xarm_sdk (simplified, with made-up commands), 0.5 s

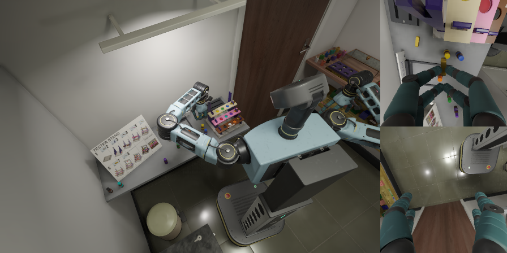R 193 -452 215, 0 0 -100, 2 100 0, 112, tips 19 -66 131, 19 66 131, -19 66 131, -19 -66 131. L 472 223 136, -2 9 -100, -95 -31 -1, 4, tips 19 10 130, 19 -10 130, -19 -6 129, -19 5 129. Base. Camera -241 421 1061, 58 -11 -81, -29 -95 -8
right.set_servo_cartesian([192.5, -451.8, 215.0, 179.8, 0.1, 179.1])
right.set_gripper_position(850)
right.move_thumb(18.6, -65.9, 131.1)
right.move_index(18.6, 65.8, 131.2)
right.move_middle(-18.6, 65.7, 131.2)
right.move_ring(-18.6, -65.8, 131.2)
left.set_servo_cartesian([472.0, 223.5, 136.1, -179.4, 5.5, -71.6])
left.set_gripper_position(29)
left.move_thumb(18.8, 9.6, 129.9)
left.move_index(18.6, -10.5, 130.4)
left.move_middle(-18.6, -5.7, 128.7)
left.move_ring(-18.6, 5.2, 128.6)
base.move(0.0, 0.0, 0.0)

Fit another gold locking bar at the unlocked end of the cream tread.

right.set_servo_cartesian([193.1, -452.6, 214.5, 179.8, 0.1, 179.1])
right.move_thumb(18.6, -65.8, 131.2)
right.move_index(18.6, 65.7, 131.2)
right.move_ring(-18.6, -65.7, 131.2)
left.set_servo_cartesian([465.3, 188.2, 150.4, -179.9, 5.6, -77.2])
left.set_gripper_position(0)
left.move_thumb(18.8, -1.5, 125.0)
left.move_index(18.6, 8.6, 120.5)
left.move_middle(-18.6, 8.4, 121.5)
left.move_ring(-18.6, -8.7, 120.7)
